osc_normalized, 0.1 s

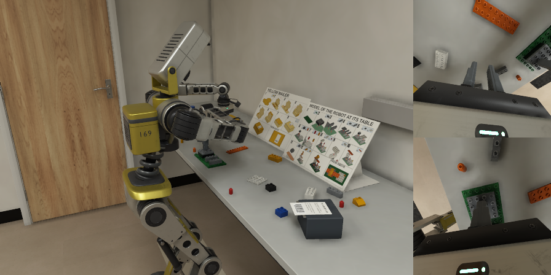R 287 232 51, 0 21 -98, 100 1 0, 0. L 440 331 113, -1 2 -100, -91 -42 0, 24. Base. Camera -290 -1291 644, 34 89 -32, 93 -37 -4

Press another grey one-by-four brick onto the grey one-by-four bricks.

[0.000, -0.005, 0.064, 0.000, 0.000, 0.000, 1.00, 0.000, 0.000, 0.000, 0.000, 0.000, 0.000, 0.36, 0.000, 0.000, 0.000]
